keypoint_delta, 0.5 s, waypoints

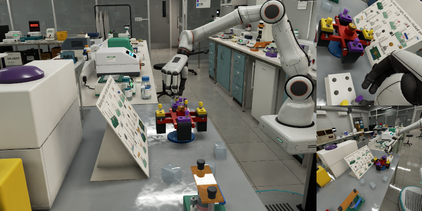R 89 395 1389, 0 100 -1, -63 0 -78, 24, tips 21 44 177, 34 89 178, 9 89 178, -14 57 93, -31 55 84. Base. Camera 1374, -1 31 95, 100 2 0

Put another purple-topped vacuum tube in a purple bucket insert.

R501536500487500484513500516t500510500i500488500m500489500r500500500l501500500
